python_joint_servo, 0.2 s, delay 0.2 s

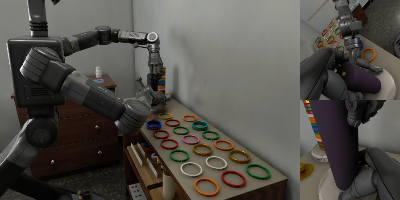R joints 59 21 -77 90 -151 32 -96, 525 109 45, -1 70 -72, 97 17 16, 96, tips 15 -13 121, 21 105 125, 4 105 125, -13 105 122, -28 103 103. L joints 107 30 -108 69 140 -74 -77, 526 117 185, 0 2 -100, 27 96 1, 67, tips 15 -6 124, 21 -88 126, 4 -88 126, -13 -88 122, -28 -89 109. Torso joints 270. Base. Camera 119 -982 475, 32 89 -34, 94 -34 -1
right.servo_j([1.025, 0.373, -1.347, 1.579, -2.635, 0.557, -1.673])
right.gripper.move(0.096)
right.move_thumb(0.015, -0.013, 0.121)
right.move_index(0.021, 0.105, 0.125)
right.move_middle(0.004, 0.105, 0.125)
right.move_ring(-0.013, 0.105, 0.122)
right.move_little(-0.028, 0.103, 0.103)
left.servo_j([1.860, 0.529, -1.879, 1.204, 2.443, -1.286, -1.338])
left.gripper.move(0.067)
left.move_thumb(0.015, -0.006, 0.124)
left.move_index(0.021, -0.088, 0.126)
left.move_middle(0.004, -0.088, 0.126)
left.move_ring(-0.013, -0.088, 0.122)
left.move_little(-0.028, -0.089, 0.109)
torso.move(0.270)
base.move(0.000, 0.000, 0.000)

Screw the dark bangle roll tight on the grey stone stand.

right.servo_j([1.024, 0.373, -1.355, 1.571, -2.625, 0.553, -1.677])
right.move_thumb(0.011, -0.014, 0.120)
right.move_index(0.021, 0.104, 0.125)
right.move_middle(0.004, 0.104, 0.125)
right.move_ring(-0.014, 0.100, 0.123)
left.servo_j([2.146, 0.643, -2.218, 1.648, 2.203, -0.630, -0.373])
left.move_thumb(0.015, -0.005, 0.124)
left.move_index(0.021, -0.087, 0.126)
left.move_little(-0.028, -0.090, 0.109)
